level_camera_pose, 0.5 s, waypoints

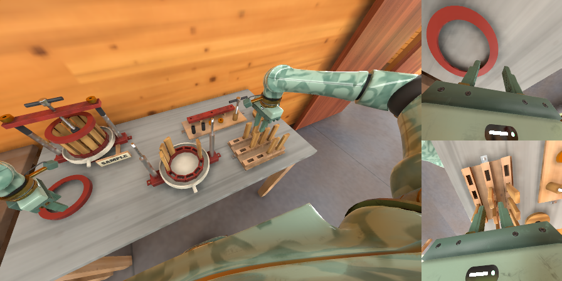R 209 432 424, -1 100 0, -42 0 91, 28. L -539 527 140, 0 100 -1, 81 0 -58, 50. Base. Camera 1389, 0 78 62, 100 0 0
R552608356499600500458500591028 L365632285500600499581500442050 B500500500

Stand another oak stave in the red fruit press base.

R553622356500600500459500591028
